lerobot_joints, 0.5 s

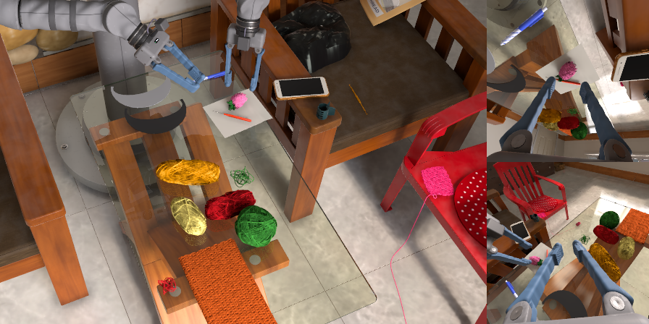R joints 12 29 -60 106 -2 -44 -129, 481 -5 210, 72 46 -53, 59 -80 11, 22. L joints 59 39 -116 94 48 -39 49, 446 163 85, 24 -25 -94, 72 69 0, 54. Camera 1523 -622 1465, -48 37 -80, 56 83 4
{"right_j1.pos": 11.9, "right_j2.pos": 29.3, "right_j3.pos": -59.9, "right_j4.pos": 106.1, "right_j5.pos": -2.3, "right_j6.pos": -44.2, "right_j7.pos": -128.8, "right_grip.pos": 18, "left_j1.pos": 59.0, "left_j2.pos": 39.2, "left_j3.pos": -115.7, "left_j4.pos": 93.5, "left_j5.pos": 48.4, "left_j6.pos": -38.7, "left_j7.pos": 49.4, "left_grip.pos": 44}

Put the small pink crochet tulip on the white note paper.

{"right_j1.pos": 12.0, "right_j2.pos": 29.3, "right_j3.pos": -59.8, "right_j4.pos": 106.1, "right_j5.pos": -2.3, "right_j6.pos": -44.2, "right_j7.pos": -128.8, "right_grip.pos": 18, "left_j1.pos": 70.9, "left_j2.pos": 50.4, "left_j3.pos": -118.8, "left_j4.pos": 109.5, "left_j5.pos": 57.0, "left_j6.pos": -44.3, "left_j7.pos": 46.8, "left_grip.pos": 44}
